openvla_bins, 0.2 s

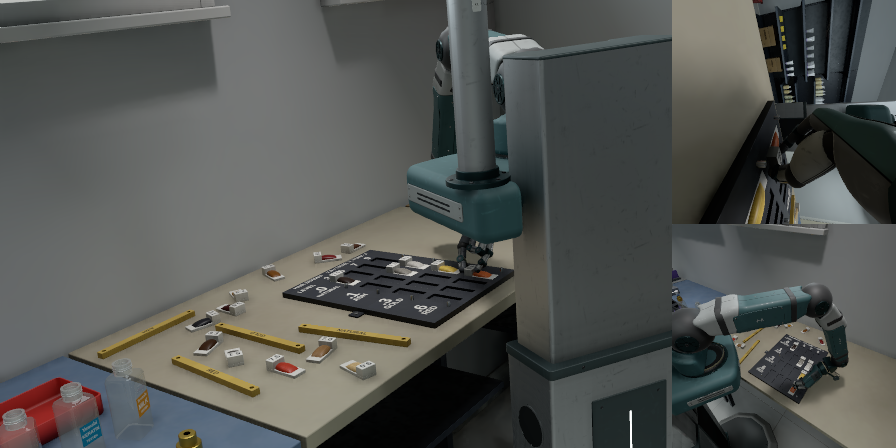R 283 89 1664, -28 90 -34, 69 -6 -72, 11, tips 13 29 124, 15 66 125, 7 44 65. Base. Camera 582, -11 -96 -26

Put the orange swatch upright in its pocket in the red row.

128 124 127 128 128 128 32 128 128 128 128 128 128 128 128 128 128 128 128
